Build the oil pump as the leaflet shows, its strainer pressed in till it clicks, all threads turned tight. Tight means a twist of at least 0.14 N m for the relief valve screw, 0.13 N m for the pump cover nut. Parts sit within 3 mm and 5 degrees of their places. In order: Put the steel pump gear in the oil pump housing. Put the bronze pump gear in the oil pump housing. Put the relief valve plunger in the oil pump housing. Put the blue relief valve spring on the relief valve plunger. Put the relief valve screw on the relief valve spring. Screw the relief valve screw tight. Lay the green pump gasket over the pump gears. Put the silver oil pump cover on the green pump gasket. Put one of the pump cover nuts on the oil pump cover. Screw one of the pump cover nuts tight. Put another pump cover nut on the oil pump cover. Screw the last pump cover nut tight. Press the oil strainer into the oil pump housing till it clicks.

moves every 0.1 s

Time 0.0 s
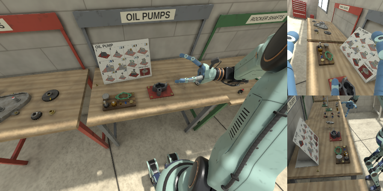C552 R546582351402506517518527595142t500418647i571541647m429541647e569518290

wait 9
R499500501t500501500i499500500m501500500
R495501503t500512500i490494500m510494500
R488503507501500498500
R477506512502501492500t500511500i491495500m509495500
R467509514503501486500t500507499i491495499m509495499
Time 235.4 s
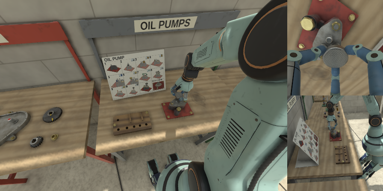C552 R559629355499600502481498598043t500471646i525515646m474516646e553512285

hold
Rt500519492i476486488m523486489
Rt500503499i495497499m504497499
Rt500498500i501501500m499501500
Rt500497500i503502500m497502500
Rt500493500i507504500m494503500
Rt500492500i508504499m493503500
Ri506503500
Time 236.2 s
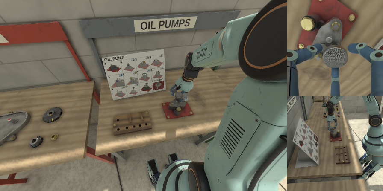C552 R559629355499600502481497598059t500463646i532519646m468519646e553512285

Rt500497501i503501500m498501501
hold
hold
R500492500
R500483499t500494500i505503500m495503500
R500474498502499500500t500486500i512507500m488507500
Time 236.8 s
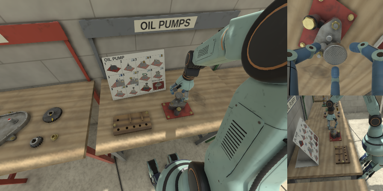C552 R559625355499600502481497598064t500460647i535520646m466520647e553511283

R500469496504499499500
R500467494509500499500
R499467491513501499500
R499468487514500500500
R500471486513500500500
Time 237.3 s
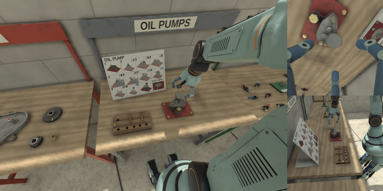C552 R559607351499598521481480596089t500447647i546526646m455526647e552505261

R500479489509500499500
R500487492505500499500
R500494496
hold
hold
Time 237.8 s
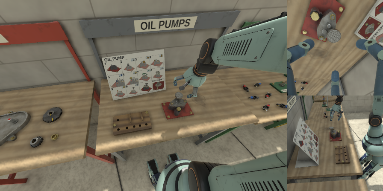C552 R559601348500595530481471594090t500447647i546527646m455526647e551504250

hold
hold
hold
hold
hold
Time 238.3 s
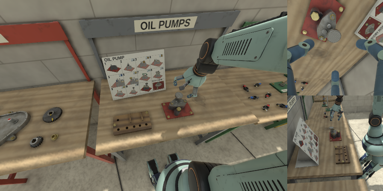C552 R559601348500595530481471594090t500447647i546527646m455526647e551504250

hold
hold
hold
hold
hold
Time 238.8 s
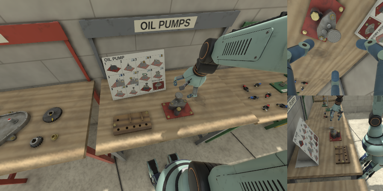C552 R559601348500595530481471594090t500447647i546527646m455526647e551504250

done
